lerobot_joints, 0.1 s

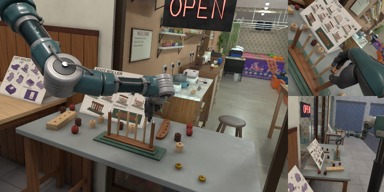R joints -45 23 85 67 96 -73 -81, -10 -665 166, 21 -7 -98, 94 -25 22, 21, tips 16 29 124, 23 65 125, 6 65 125, -10 41 66, -21 39 60. Torso joints 884. Base. Camera -784 -303 504, 88 -38 -28, -37 -93 9
{"j1.pos": -45.3, "j2.pos": 23.3, "j3.pos": 84.7, "j4.pos": 66.9, "j5.pos": 95.8, "j6.pos": -73.2, "j7.pos": -80.9, "grip.pos": 22, "thumb_x.pos": 15.6, "thumb_y.pos": 29.3, "thumb_z.pos": 124.3, "index_x.pos": 23.5, "index_y.pos": 65.5, "index_z.pos": 125.1, "middle_x.pos": 5.8, "middle_y.pos": 64.6, "middle_z.pos": 124.7, "ring_x.pos": -9.6, "ring_y.pos": 40.5, "ring_z.pos": 65.9, "little_x.pos": -21.5, "little_y.pos": 39.1, "little_z.pos": 60.0, "t1.pos": 884.4, "forward.pos": 0.0, "left.pos": 0.0, "turn_left.pos": 0.0}

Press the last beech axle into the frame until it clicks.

{"j1.pos": -44.7, "j2.pos": 23.4, "j3.pos": 84.3, "j4.pos": 65.4, "j5.pos": 95.5, "j6.pos": -73.0, "j7.pos": -82.2, "grip.pos": 21, "thumb_x.pos": 15.5, "thumb_y.pos": 28.9, "thumb_z.pos": 124.3, "index_x.pos": 23.4, "index_y.pos": 65.7, "index_z.pos": 125.3, "middle_x.pos": 5.8, "middle_y.pos": 65.1, "middle_z.pos": 124.8, "ring_x.pos": -9.6, "ring_y.pos": 40.8, "ring_z.pos": 65.6, "little_x.pos": -21.0, "little_y.pos": 38.8, "little_z.pos": 59.8, "t1.pos": 884.1, "forward.pos": 0.0, "left.pos": -0.2, "turn_left.pos": 0.0}
